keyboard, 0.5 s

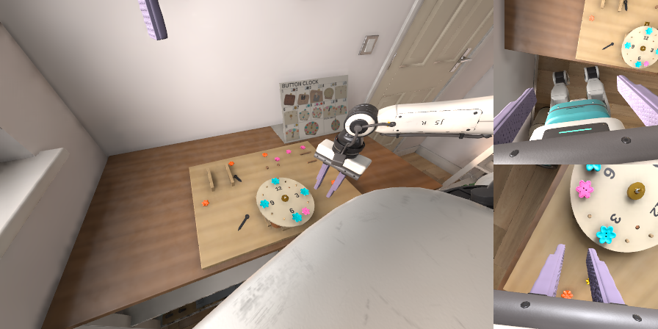R 262 450 343, -1 100 0, -67 0 74, 35. L -139 11 152, 0 100 0, 80 0 60, 128. Base. Camera 542, 0 70 72, 100 0 0

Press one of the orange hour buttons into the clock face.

R> d80 f13 w72 q27
